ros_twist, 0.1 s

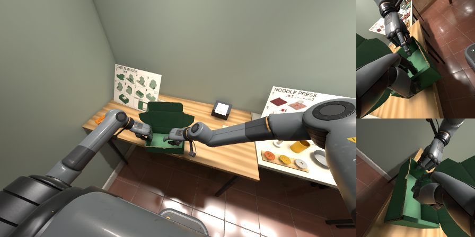R 463 149 871, 20 9 -98, 4 99 10, 0, tips 36 77 94, 30 111 120, 6 40 64, -13 38 60. L 440 318 861, 11 -3 -99, -29 95 -6, 0, tips 17 -39 121, 25 -64 124, 6 -44 68, -13 -41 61. Head 18 47. Camera 127 26 1453, 65 21 -73, 31 -95 0

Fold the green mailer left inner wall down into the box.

right_twist: {linear: {x: -0.063, y: -0.146, z: 0.053}, angular: {x: -0.01, y: -0.09, z: 0.01}}
right_gripper: {position: 0.000}
right_thumb: {thumb_x: 0.000, thumb_y: 0.000, thumb_z: 0.000}
right_index: {index_x: 0.000, index_y: 0.000, index_z: 0.000}
right_middle: {middle_x: 0.000, middle_y: 0.000, middle_z: 0.000}
right_ring: {ring_x: 0.000, ring_y: 0.000, ring_z: 0.000}
left_twist: {linear: {x: 0.007, y: 0.003, z: -0.013}, angular: {x: 0.13, y: 0.06, z: 0.29}}
left_gripper: {position: 0.005}
left_thumb: {thumb_x: -0.006, thumb_y: 0.040, thumb_z: 0.015}
left_index: {index_x: -0.002, index_y: -0.015, index_z: 0.012}
left_middle: {middle_x: 0.000, middle_y: 0.000, middle_z: 0.029}
left_ring: {ring_x: 0.000, ring_y: 0.005, ring_z: 0.025}
head: {pan: 0.00, tilt: 0.00}
